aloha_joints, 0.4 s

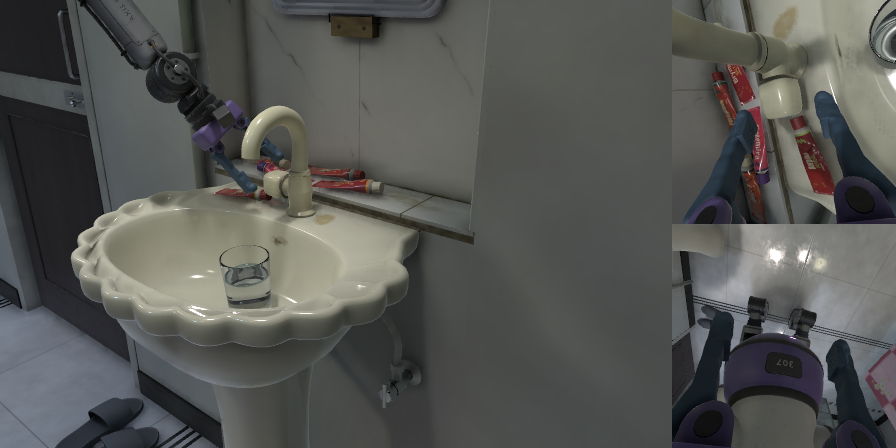R joints 118 3 -82 85 -62 100 -93, 372 56 1076, 0 0 -100, 0 -100 0, 100. L joints -3 135 -57 109 9 -7 92, 327 721 869, 48 44 -76, 3 -87 -49, 64. Torso joints 122. Camera 1029 59 1164, -58 72 -39, 78 63 -1
[-0.053, 2.358, -0.996, 1.902, 0.160, -0.125, 1.603, 0.64, 2.068, 0.047, -1.437, 1.489, -1.080, 1.748, -1.620, 1.00, 0.122]

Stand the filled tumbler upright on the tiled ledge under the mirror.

[0.051, 2.381, -1.010, 2.196, 0.282, -0.470, 1.798, 1.00, 2.069, 0.047, -1.436, 1.488, -1.080, 1.749, -1.621, 1.00, 0.121]
